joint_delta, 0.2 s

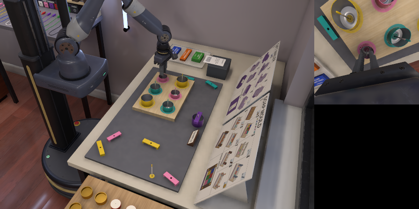R joints -28 45 89 0 46 38, 465 215 82, 0 0 -100, -18 -98 0, 19. Torso joints 510. Base. Camera 915 -949 971, -29 69 -67, 92 38 0

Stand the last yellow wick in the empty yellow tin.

R502477500503520496500 B500500500
